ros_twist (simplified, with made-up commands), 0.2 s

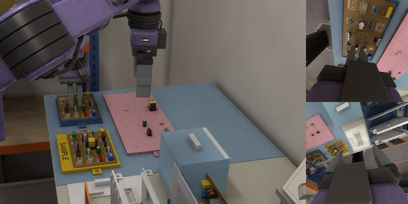R 413 -240 1115, 0 0 -100, -28 -96 0, 94. L 363 228 856, 0 0 -100, 99 -10 0, 15. Base. Camera 106 -1045 1484, 35 83 -44, 93 -36 4

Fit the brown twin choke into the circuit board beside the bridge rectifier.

right_twist: {linear: {x: 0.000, y: 0.000, z: 0.000}, angular: {x: 0.00, y: 0.00, z: 0.00}}
right_gripper: {position: 0.094}
left_twist: {linear: {x: 0.086, y: -0.094, z: 0.017}, angular: {x: 0.01, y: -0.03, z: -0.77}}
left_gripper: {position: 0.015}
cmd_vel: {linear: {x: 0.000, y: 0.000}, angular: {z: 0.00}}
